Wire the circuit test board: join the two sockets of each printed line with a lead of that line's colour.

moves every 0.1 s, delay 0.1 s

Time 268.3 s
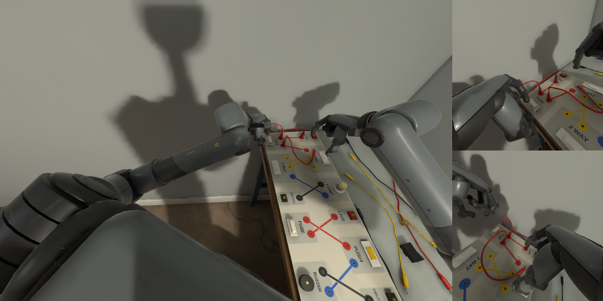C551 R578606346485599504484493599050t517501624i528592625m506544575r487541567e603590236 L531617357539592491469504405010t517472607i526435609m506457575r487460567e423608302 E528552

R504504512504485495500 L465483508500506511500
R503504513504484495500 L463483509500505511500
R502505514504485495500 L463483510501505510500
R502506515504485495500 L463482511501505510500
R500506515504485494500 L465482511500503510500
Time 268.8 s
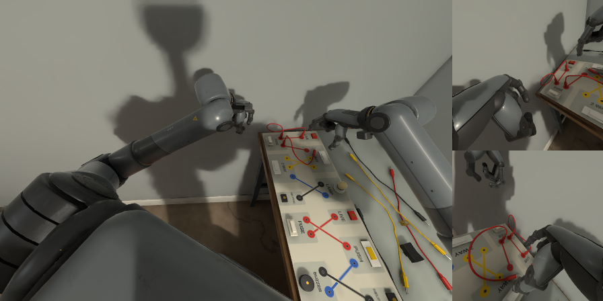C551 R581609354493599509456489589050t517501624i528592625m506544575r487541567e603587242 L512607362518598490459498409010t517472607i526435609m506457575r487460567e414598308 E528552

R498506514504485494500 L468482511500503510500
R497506513503485493500 L472484510501502509500
R496507511503485493500 L476486509501501508500
R496508509503486493500 L481489507500501508500
R496509507502486492500 L487493505500501508500
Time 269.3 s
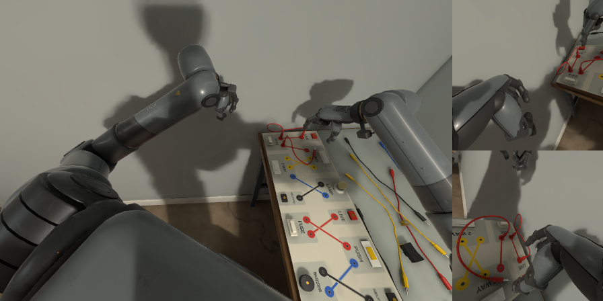C551 R581612362501599514431491572050t517501624i528592625m506544575r487541567e601583250 L497597367500600490456491410010t517472607i526435609m506457575r487460567e409590311 E528552

R497508504501488493500 L493496502500500506500
R497507502501491495500 L496500500500500503500
R497504500501495497500 L497501500500500501500
hold
hold
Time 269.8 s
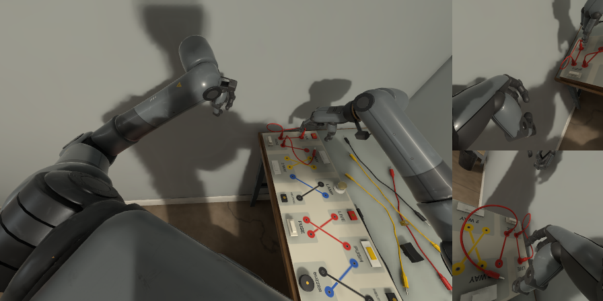C551 R581615364508598518420496559050t517501624i528592625m506544575r487541567e598581255 L495595369492599490457488411010t517472607i526435609m506457575r487460567e409586315 E528552

hold
R497509492501502503500
R495519486502503507500
R496524486502503509500
R497525490502502509500
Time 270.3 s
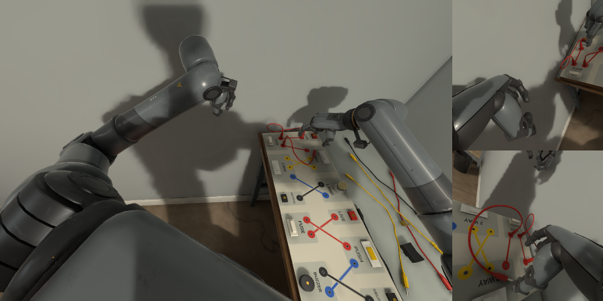C551 R580620361502598519422489561050t517501624i528592625m506544575r487541567e599585251 L495595369493599490457488411010t517472607i526435609m506457575r487460567e409586315 E528552

R497523494502501506500
R496517498
R491509502
R487506504
R487505506
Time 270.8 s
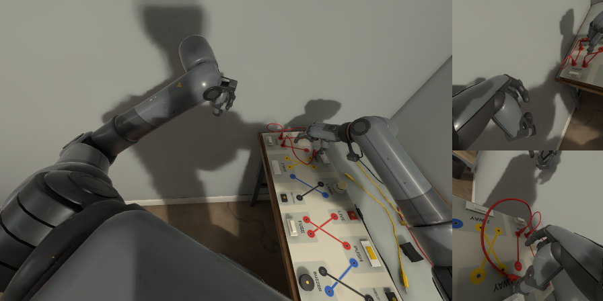C551 R577629360495598521424483562051t516500624i528592625m506544575r487541567e598591247 L495595369493599491457488411010t517472607i526435609m506457575r487460567e410586315 E528552

R487502506
R487501504
R490501502t501503500
R494501501t502504500
hold
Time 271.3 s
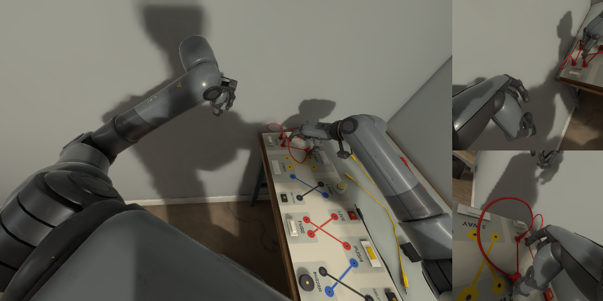C551 R572629362495598521424483562052t516499623i528592625m506544575r487541567e595591250 L495595369493599491457488411010t517472607i526435609m506457575r487460567e410586315 E528552

hold
Rt501503501
Rt501502501
hold
hold
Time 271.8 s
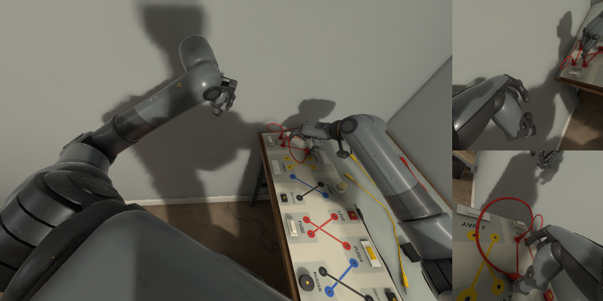C551 R572629362495598521424483562050t517501624i528592625m506544575r487541567e595591250 L495595369493599491457488411010t517472607i526435609m506457575r487460567e409586315 E528552

hold
R499491499499500499500t501503500i500497498
R502479499498500498500t500505496i499491491
R510469499498499495500t499509488i499487484
R517470499498499493500t499511484i499489487
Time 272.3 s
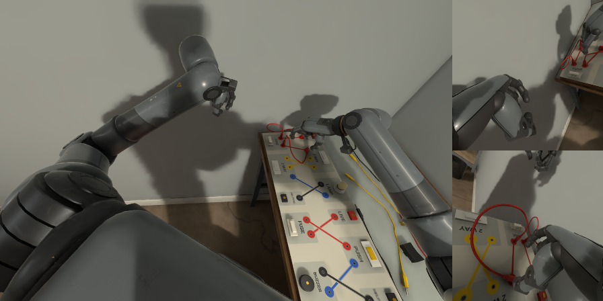C551 R573623362497598520423485562041t517506622i527583619m506544575r487541567e596589250 L495595369493599490457488411010t517472607i526435609m506457575r487460567e409586315 E528552

R517487500498500493500t500510488i499490493
R512507502499500493500t500510495i499490499
R506510502t500510499i499490500
R501504501t500510499i499495500
Rt500501499i500499499
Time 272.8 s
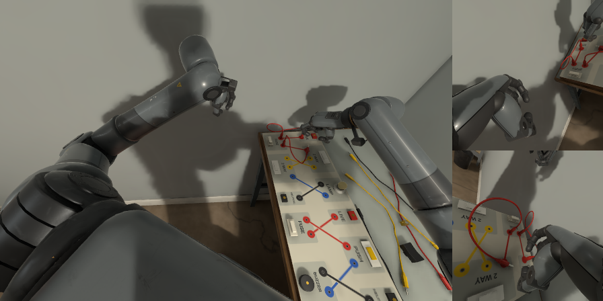C551 R581619363507598518422494562016t517523608i526566609m506544575r487541567e598584253 L495595369492599490457488411010t517472607i526435609m506457575r487460567e409586315 E528552

Rt501501499i500495498m500500498r500500498
Rt500498500i500499500m500501500r500499500
Rt500503500m500500501r500500501
R498501498500500499500t500502500i500498500m500500501r500500501e503496499
R497505496505500497500t500501500i500500501
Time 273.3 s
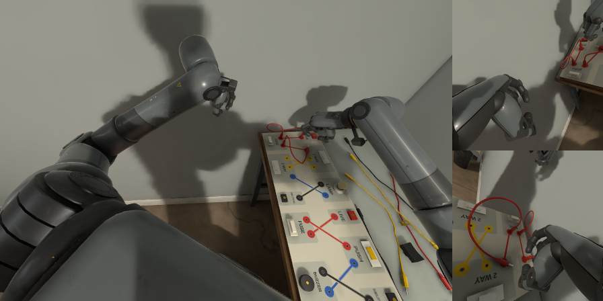C551 R581620363507598518422494562012t517526607i526564609m506544575r487540567e598584253 L495595369493599490457488411010t517472607i526435609m506457575r487460567e409586315 E528552

R496508493510500495500t500502499i500498499
R494512491512499494500t500501500i500502500
R494514491513498493500
R494516491513498494500
R495516492513499494500
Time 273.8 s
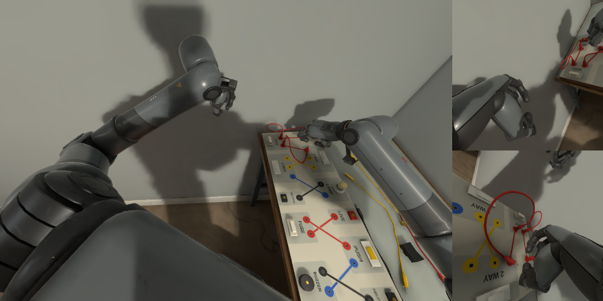C551 R579625360516591537420490559010t517528607i526565608m506544575r487540567e600590243 L495595369493599490457488411010t517472607i526435609m506457575r487460567e409586315 E528552

R495515494513499493500
R495515495512499494500
R496514497507499497500
R497512498
R498510499
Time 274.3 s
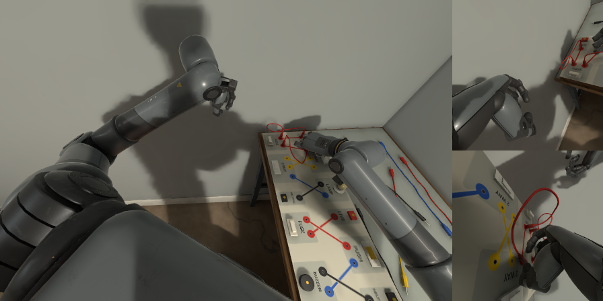C551 R579632358523581554418486555010t517528607i526565608m506544575r487540567e598598233 L495595369493599490457488411010t517472607i526435609m506457575r487460567e409586315 E528552

R498508500
R498505499
Ri500500501
R498504499
hold
Rt501502501i500498501
R498502499t500505501i499496501
hold
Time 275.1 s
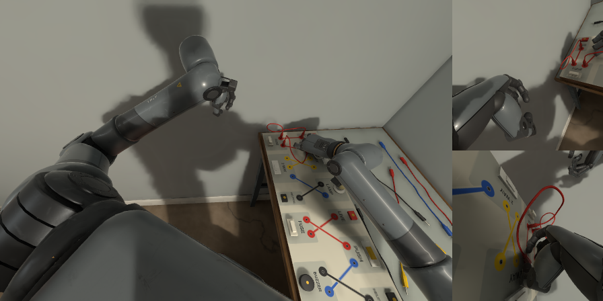C551 R579634359522581554418486555009t517528607i526564608m506544575r487540567e598599232 L495595369493599491457488411010t517472607i526435609m506457575r487460567e410586315 E528552

R499502499t500503500i499495500
Ri499495500
Rt500502499i499495500
Rt500502500i500500501
Rt500503500i500501500
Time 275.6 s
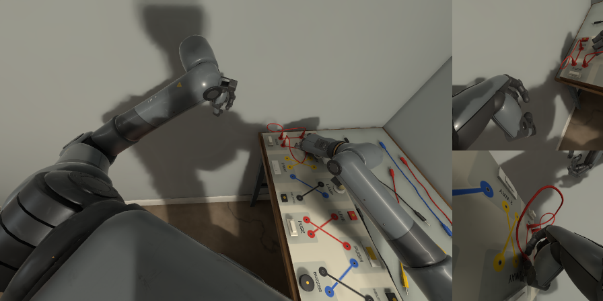C551 R578633359522581554418486555001t517533608i525558609m506544575r487540567e598599232 L495595369493599491457488411010t517472607i526435609m506457575r487460567e410586315 E528552

Rt500504500
Rt500504500
Rt501501499i500498499
Rt501503497i499493497m500500497r500500498
Rt501507495i499490495r500500497
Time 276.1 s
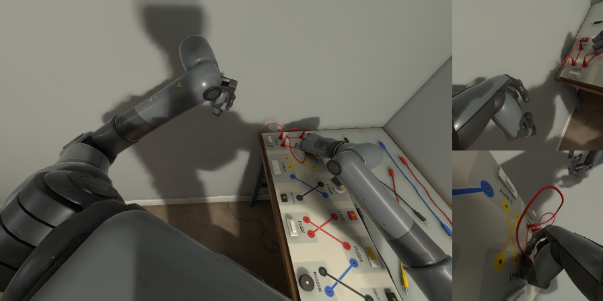C551 R578633359522581554418486555000t517537608i525559609m506544575r487540567e598599232 L495595369493599491457488411010t517472607i526435609m506457575r487460567e410586315 E528552

Rt501509496i499490495m500500497r500500497
Rt502510496m500500497r500500497
Rm500500497r500500497
Ri499490495m500500497r500500497
R498501499m500500497r500500497
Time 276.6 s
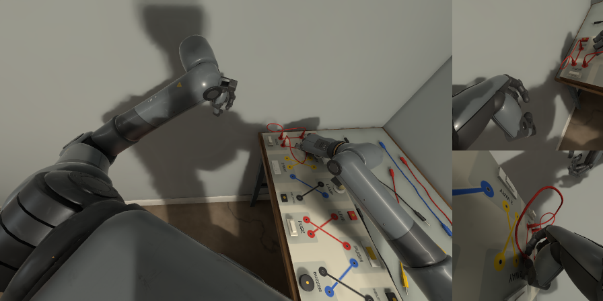C551 R579633359522581554418486555000t517537607i525558609m506544570r487540562e598599232 L495595369493599491457488411010t517472607i526435609m506457575r487460567e410586315 E528552

R498496499497501502500 L498502499500499498500
R499490500494503505500m500500497r500501497 L499503499500497497500
R499483500491505509500t502507497i499493496m500500497 L500505499500496495500
R499480500489507511500t502504498i500495497m500500497r500501498 L503507498501495494500
R498479501489507512500m500501498r500501499 L506509497501495494500
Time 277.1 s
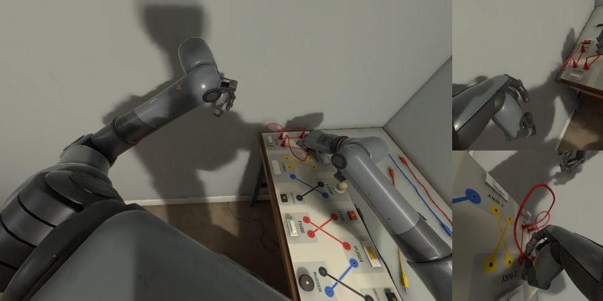C551 R579630358518587546422484560000t516536607i525557609m506544565r487541558e599597235 L495596368497600491460490409010t517472607i526435609m506457575r487460567e409587313 E528552

R498481501488507512500r500501499 L508512496500495494500
R499483501488507512500r500501499 L510514496500495493500
R500485501488507512500 L512515495501495493500
R500487501489507513500 L514516495501495494500
R500488501489507513500 L516517494501495494500
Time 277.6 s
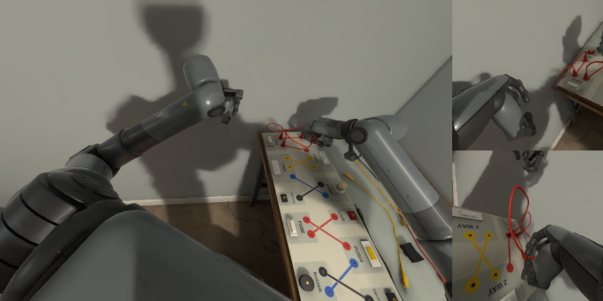C551 R578620358501597524435482574000t517536607i525557609m506545563r486543556e600591242 L502602367509599493468496405010t517472607i526435609m506457575r487460567e410593310 E528552

R499491500488507512500 L517519494500495493500
R499492501488507512500 L517520494500495493500
R499495501488507512500 L517520495501495494500e523510506
R500496501489507512500 L517520495501495494500e523510506
R500497500489507512500 L518520494501495493500
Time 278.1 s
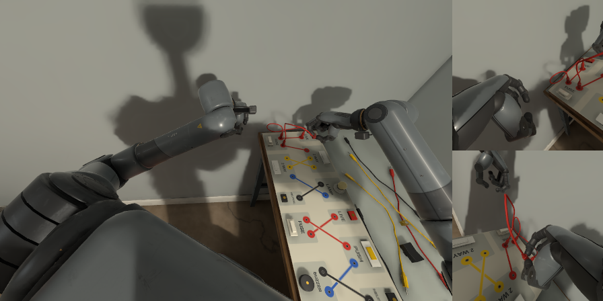C551 R578615358479598504449486585000t517536607i525557609m506545563r486543556e599587249 L513611364521598496477500403010t517472607i526435609m506457575r487460567e415599307 E528552

R499500500489507512500 L518519494501495493500
R499501500488507512500 L517519494500494493500
R500503500488507512500 L516518495500494494500
R499506500489507511500 L515517495501495494500
R499508499489507511500 L514516495501495493500
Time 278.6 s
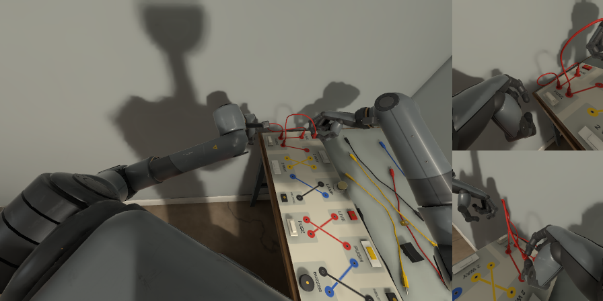C551 R578614358455589487463495593000t517536607i525557609m506545563r486543556e597585254 L524621361532595499487504401010t517472607i526435609m506457575r487460567e421606303 E528552

R499509499489507512500 L511514496501495493500
R499511498488507512500 L509513496501495494500
R498513498488507512500 L507511497500495494500
R498514498489506512500 L505508498500495494500
R498514497491505510500 L503505499501495494500
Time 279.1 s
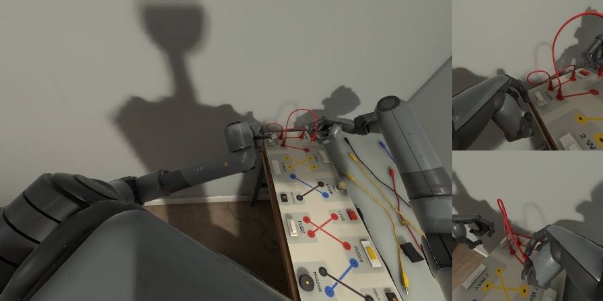C551 R578619358434571477476509597000t517536607i525557609m506545563r486543556e593585258 L532628359543590504497506400010t517472607i526435609m506457575r487460567e425611298 E528552

R497512497493505507500 L500503499501496495500
R497507496495503504500
hold
hold
hold
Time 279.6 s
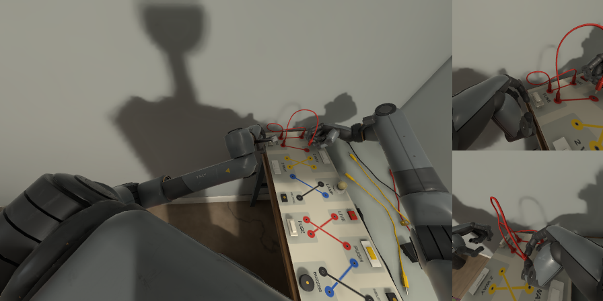C551 R577624358424559473480517596000t517536607i525557609m506545563r486543556e591585261 L533629359548587508503507400010t517472607i526435609m506457575r487460567e426613295 E528552

hold
hold
R499499498
L498502500
hold
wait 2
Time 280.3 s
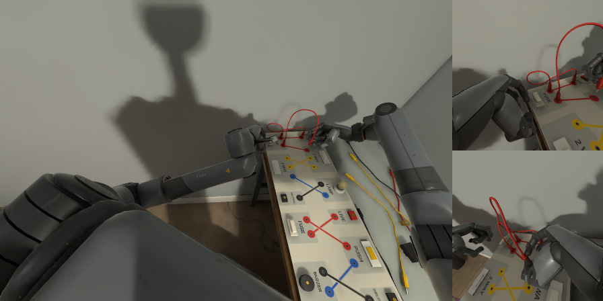C551 R578624358424560473480517596000t517536607i525557609m506545563r486543556e590584261 L533629359548587508503507400010t517472607i526435609m506457575r487460567e426613295 E528552

R498504496
R498509496501500500500t501505498i499494496
R498510496t501506498
R498508497
R499505497
R499503497
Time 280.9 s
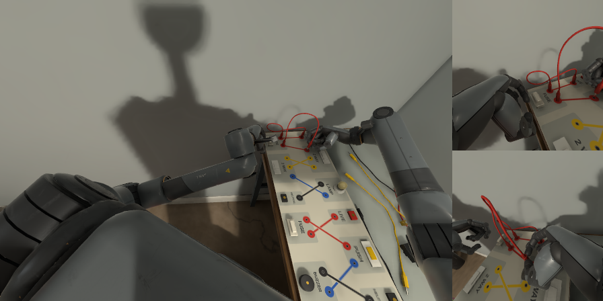C551 R578628358424560474480516597000t517536608i525557609m506545563r486543556e589585262 L533629359548587508503507400010t517472607i526435609m506457575r487460567e426613295 E528552

R499502497
R498502496500500498500
R498501497502500493500
R499500498505501488500
R500499498505501486500
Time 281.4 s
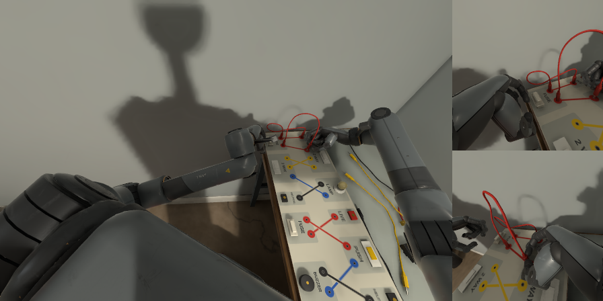C551 R579630359427563475480516597000t517536608i525557609m506545563r486543556e589585262 L533629359548587508503507400010t517472607i526435609m506457575r487460567e426613295 E528552

R499500498505500487500
R498500499503500492500
Rt502506497
hold
hold
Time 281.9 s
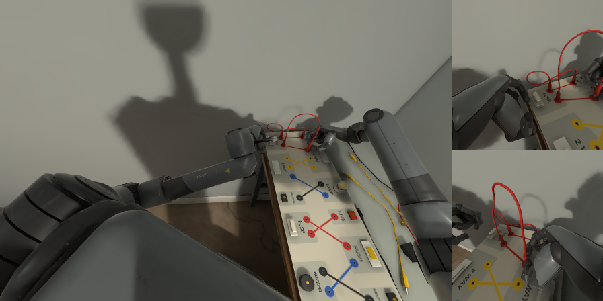C551 R579630359439576480483512598000t517536608i525557608m506545563r486543556e592588256 L533629359548587508503507400010t517472607i526435609m506457575r487460567e426613295 E528552

hold
hold
L503496494492500501500e523498516
R498500498500500500500 L511490487485501502500
L521486481490502503500
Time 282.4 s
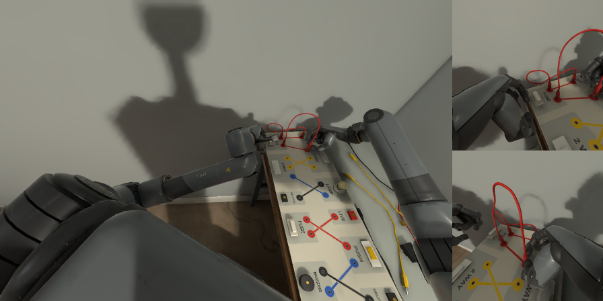C551 R580630359439576480483512598000t517536608i525557608m506545563r486543556e592588256 L534629358548588504503502400010t517472607i526435609m506457575r487460567e427613296 E528552

R499501498 L530487478497502504500
L536490479500503504500
L539494483501504504500e553492520
L539498489502503505500
L537500497501501504500
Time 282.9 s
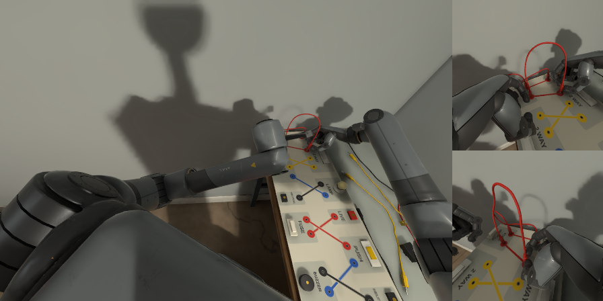C551 R579630359438576480483512598000t517536608i525557608m506545563r486543556e592588256 L552622347541591494499494400010t517472607i526435609m506457575r487460567e445612303 E528552

L532502506
L525504515500500500500
L518504521
L513503523
L509503520
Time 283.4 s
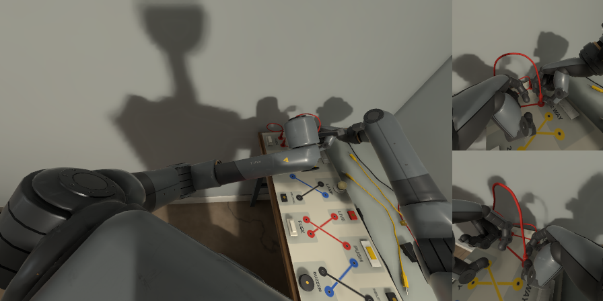C551 R579630359438576480483512598000t517536608i525557608m506545563r486543556e592588256 L568623352537593494498495400010t517472607i526435609m506457575r487460567e462608308 E528552

L506503514
Rt501508496i499494498 L503502509e518488507
Rt501507496i500495498 L500502505
hold
hold
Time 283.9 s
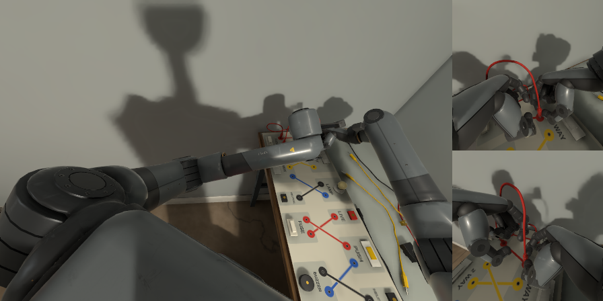C551 R579630359438576480483512598000t517536608i525557609m506545563r486543556e592588256 L572624359537593495498495400010t517472607i526435609m506457575r487460567e465604311 E528552

hold
hold
hold
L499500499
hold
hold
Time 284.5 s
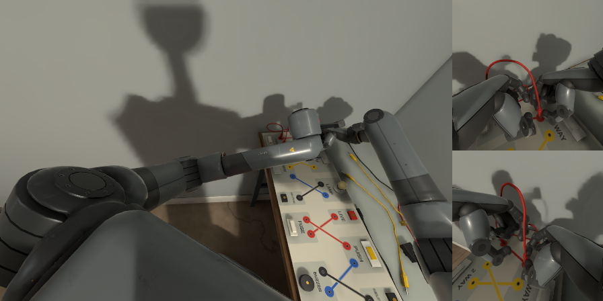C551 R579630359438576480483512598000t517536608i525557609m506545563r486543556e592588256 L572624359537593495498495400010t517472607i526435609m506457575r487460567e465604311 E528552

hold
L503503499t500501500
L507505499t501498499i500503499m500500499r500500499e520487506
L508505498t500499500i500502500m500499500r500500501e519485509
L506504499t500498500i500502500r500500501e519487507
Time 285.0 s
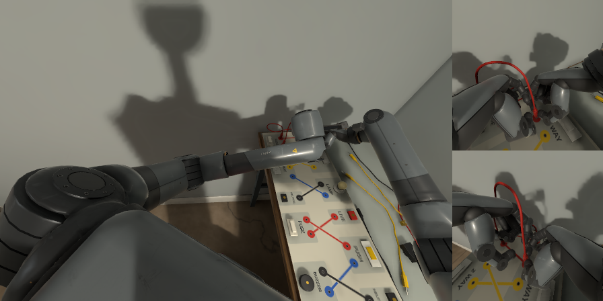C551 R579630359438576480483512598000t517536608i525557609m506545563r486543556e592588256 L575626358537593495498495400008t517471607i525437608m506457574r487460566e466603312 E528552

Rt502507496i500494497e502492506 L504503498t501495498i500505498m500500498r500500498e520490503
Rt502509495i499493496 L502501499t500501500i500501500m500501500r500500499e519491501
Rt502507496i500494497 Lt500497499i500503499m500500499r500500499
Rt502507497 L499501499t499501501i500498501m500500501r500500501
Lt500499500i500501500
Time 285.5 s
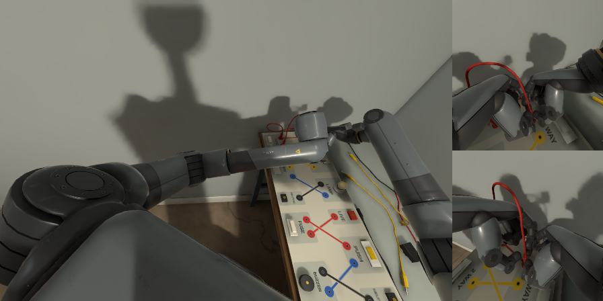C551 R579630359438576480483512598000t517536608i525557609m506545563r486543556e593587256 L577626358537593495498495400004t518469606i525440608m506456574r487460566e468601314 E528552

L498501499t500501501i500498501r500500501
Lt500498501i500501501
Lt500496501i500504501
Lt500495500
Lt500496500i500505500
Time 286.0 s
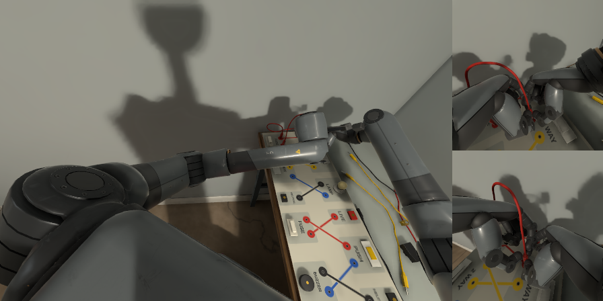C551 R579630359438576480483512598000t517536608i525557609m506545563r486543556e593587256 L578626358538593495498495400000t517466608i525442609m506456574r487460567e468601314 E528552

Lt500497500i500505500
Lt500497500i500505500
Lt500497500i500505499
Lt500501500i500505499
Lt501491495i499509494m500500499r500500499
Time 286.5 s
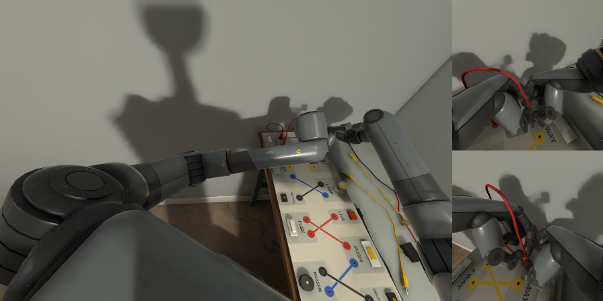C551 R579630359438576480483512598000t517536608i525556609m506545563r486543556e593587256 L578626358538593495498495400000t517463608i524447610m506456574r487460567e468601314 E528552

Rt502508496 Lt503481489i499517487m500500497r500500497
Rt502510495i499493497 Lt505474483i498522480
Rt502508496i500495498 Lm500500497r500500497
Rt502507496 Li498523480m500500497r500500497
Lt505474482m500500497r500500497
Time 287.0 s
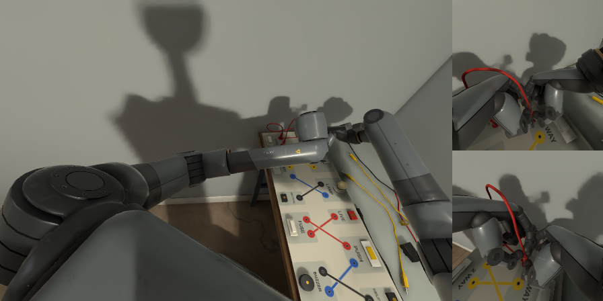C551 R579630359438576480483512598000t517536608i525556609m506545563r486543556e593587256 L578626358538593495498495400000t517463608i524448610m506456571r487460563e468601314 E528552

Lm500500497r500500497
hold
Lm500500497r500499497
hold
Li498524479m500500497
Rt501506497i500497498 Lm500499498r500499499
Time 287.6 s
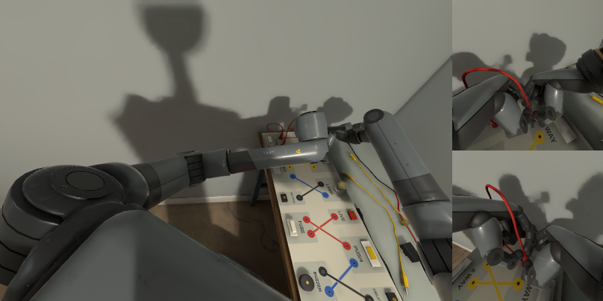C551 R579630359438576480483512598000t517535608i525556609m506545563r486543556e593587256 L578626358538593495498495400000t517463609i524448610m506456566r487459558e468601314 E528552

Rt500502499i500499499
Rt500499500i500501500
Rt500498500
Rt500498500i500502500
Rt500497500i500503500
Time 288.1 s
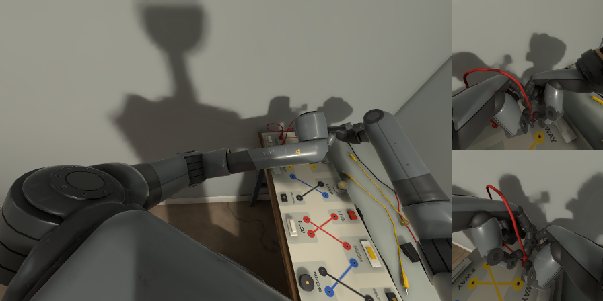C551 R579630359438576480483512598001t517534608i525557609m506545563r486543556e593587256 L578626358538593495498495400000t516463609i524448610m506455564r487458557e468601314 E528552

Rt500495500i500506500m500500502r500499502
Rt500495500i500506501m500499505r500499505
Ri500504500m500500506r500498507
Ri500502500m500500506r500498506
Rm500500505r500499505
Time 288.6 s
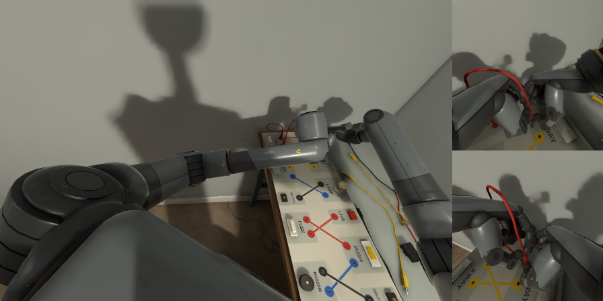C551 R579630359438576480483512598009t517528608i526564609m506545569r487541562e593587256 L578626358538593495498495400000t516463609i524448610m506455564r487458557e468601314 E528552

R500500499m500499505
R502500499r500500502
R505500501
R508499502r500500501
R513495504
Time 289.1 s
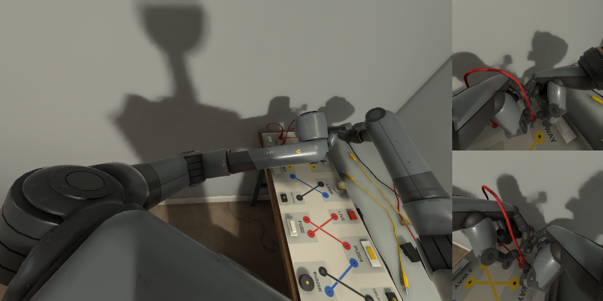C551 R582630360438576480483512598010t517528608i526564609m506544575r487540566e593586257 L578626358538593495498495400000t516463609i524448610m506455564r487458557e468601314 E528552

R517491505
R517487504500500500500
R514485502
R507488499500499500500
R501493496
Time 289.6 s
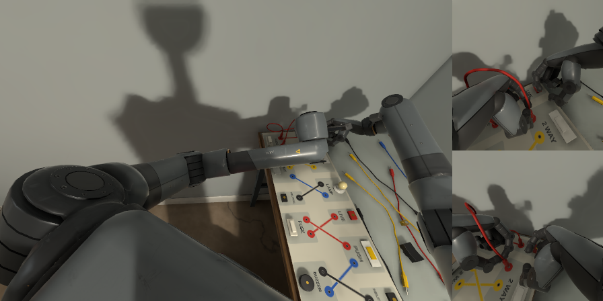C551 R591624364438576480483512598010t517528608i526564609m506544575r487540567e591577266 L578626358538593495498495400000t516463609i524448610m506455564r487458557e468601314 E528552

hold
R495498493
hold
hold
hold
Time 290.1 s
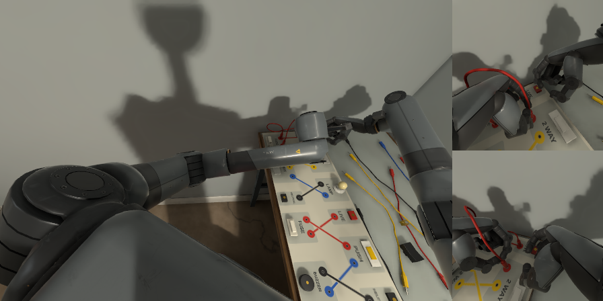C551 R592624364438576479482512598010t517528608i526564609m506544575r487540567e589574268 L578626358538593495498495400000t516463609i524448610m506455564r487458557e468601314 E528552

hold
L498503500
L498504500
L498505500
L498506500
L498506500
L498505500
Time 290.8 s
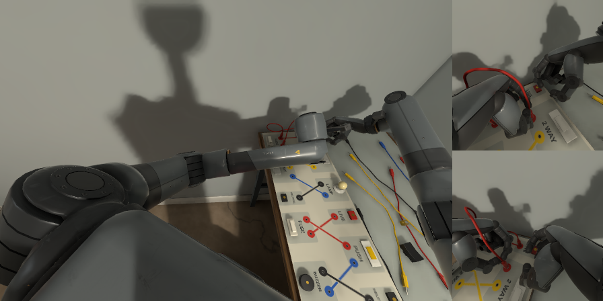C551 R592624364438576479482512598010t517528608i526564609m506544575r487540567e590574268 L578627358538592495498495400000t516463608i524448610m506455564r487458557e468601314 E528552

hold
hold
L497506500
L497509500
L497511500
